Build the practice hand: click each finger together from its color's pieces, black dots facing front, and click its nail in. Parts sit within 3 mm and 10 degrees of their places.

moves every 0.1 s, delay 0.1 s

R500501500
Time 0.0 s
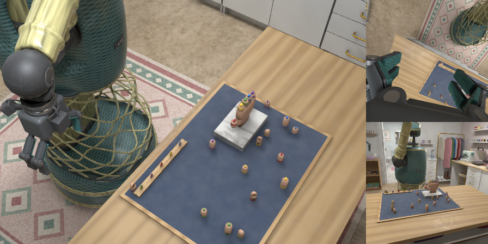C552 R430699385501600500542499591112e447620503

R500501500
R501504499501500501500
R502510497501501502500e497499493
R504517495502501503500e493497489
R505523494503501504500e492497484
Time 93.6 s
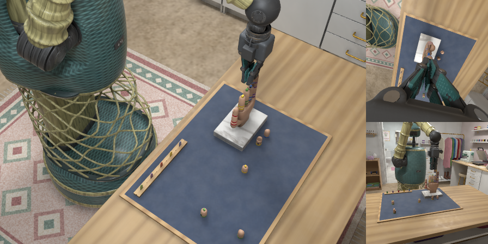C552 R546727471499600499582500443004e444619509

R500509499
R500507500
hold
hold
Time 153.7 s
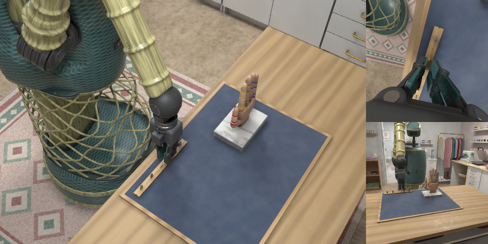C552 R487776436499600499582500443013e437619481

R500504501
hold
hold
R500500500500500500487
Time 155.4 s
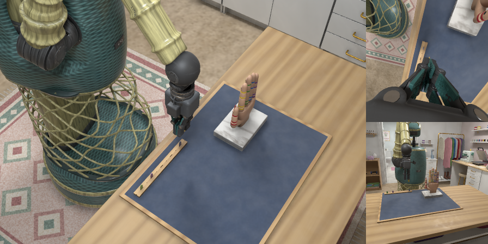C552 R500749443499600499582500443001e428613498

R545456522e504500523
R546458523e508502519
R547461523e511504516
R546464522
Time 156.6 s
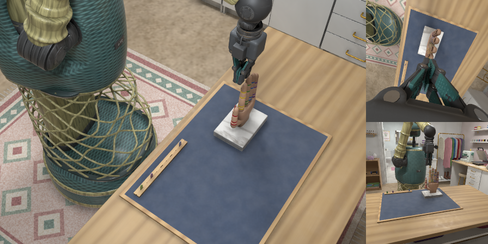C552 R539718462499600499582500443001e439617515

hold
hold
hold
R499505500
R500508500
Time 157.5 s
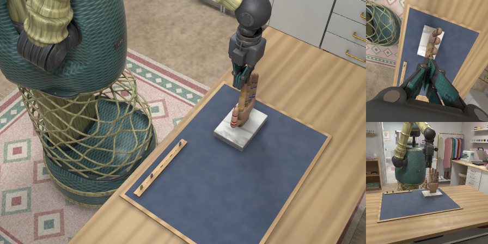C552 R539723462499600499582500443001e441617514

R500508500
R500509500
R500511500
R500511500
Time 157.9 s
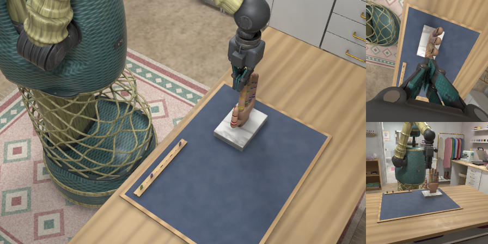C552 R539725462500600499582499443001e442618514

hold
hold
hold
R500504500
R500500500
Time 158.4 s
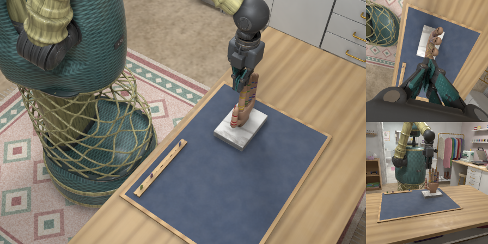C552 R539726462500600499582499443001e442618513

R500499500
hold
hold
R500501500
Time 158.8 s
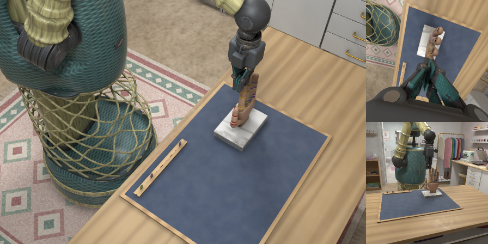C552 R539725462499600499582500443001e442618514

hold
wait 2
R499501500500500500510
R499501500500500500507
hold
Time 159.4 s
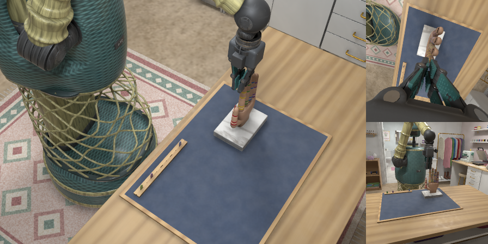C552 R539726462500600499582500443006e442618514

hold
R500499500
R500496499
R498494495500497500500
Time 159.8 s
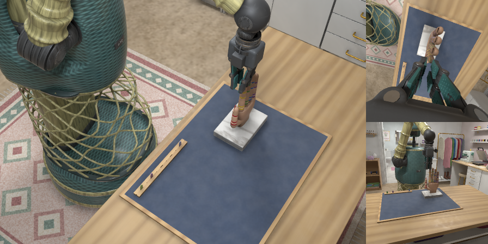C552 R539725462500600499582500443013e442618514

R495495488500491500500
R491499480500483500500
R486506473500474500500
R482511470500466501500
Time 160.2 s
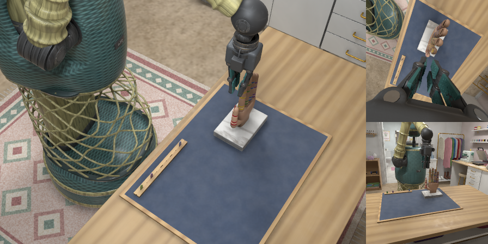C552 R536723456500600499591500459013e439616508

R478515470500461501500
R476518471500459500500e472499442
R475519473500458500500e469502441
R474520475500458500500e469505444
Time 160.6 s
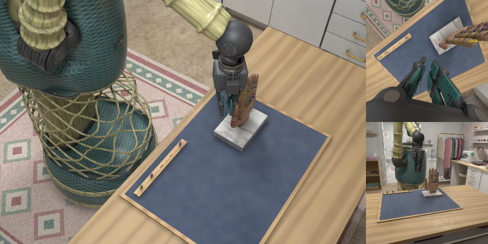C552 R526730442501600499599500517013e429615485

R473521478500458501500e468508446
R471521481500458501500
R470523482500457500500
R469523484500458500500
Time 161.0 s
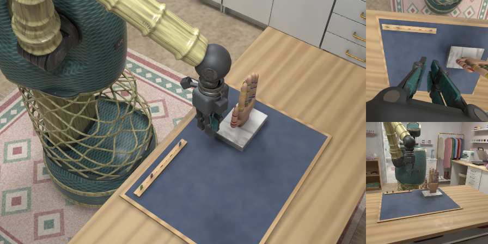C552 R514739433501600500568500573013e415619460

R469524487500459501500
R468524489500458501500e465522455
R468525491500458501500e463525455
R467525492500458500500e463526458
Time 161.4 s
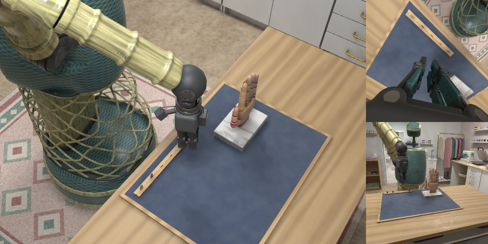C552 R501749427501600501511499599013e400627440

R469525495499458500500e465527463
R470525498499458501500e467529465
R473525499500460501500
R477523500500463501500
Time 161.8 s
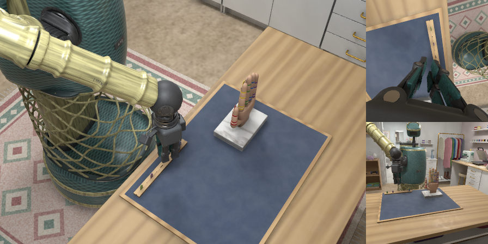C552 R487760425501600501450500587013e385639422

R482521502500470501500
R487519503500478500500e489519484
R492517502500488500500e495513489
R496514500500494500500e501507494
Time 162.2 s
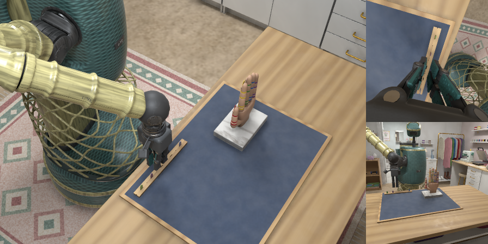C552 R480769425501600501420500560013e377649413

R499512501e504503497
R500510501e505502498
R500507500e503501499
R500504500e501501500
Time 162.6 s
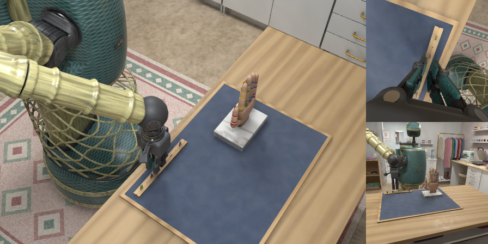C552 R479774425501600501418500557013e378651411

hold
hold
hold
hold
R499506499
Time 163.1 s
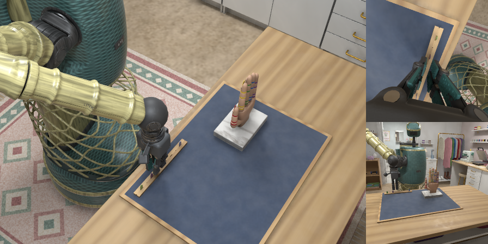C552 R479774425501600501418500557013e378652410

R497512498
R498512499
R500508500
hold
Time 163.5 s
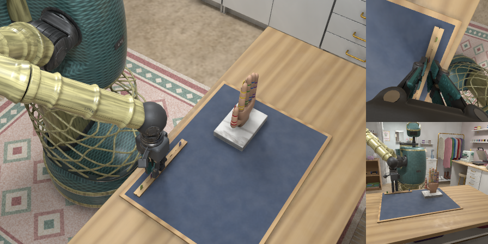C552 R478778424501600501418500557013e379652410

hold
R500501501500500500487
hold
hold
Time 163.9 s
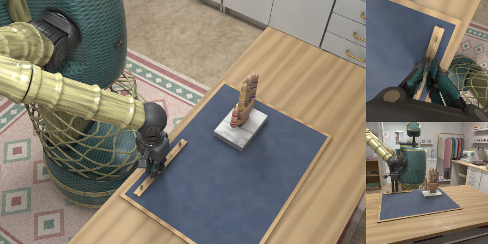C552 R478778424501600501418500557002e380652410

R500500500
hold
hold
hold
R500491501
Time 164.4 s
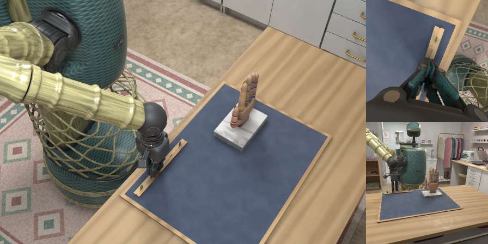C552 R478778424501600501418500557001e380652410

R503479503e491495505
R511463509e495489510
R522452517e503483515
R531449525e515479518
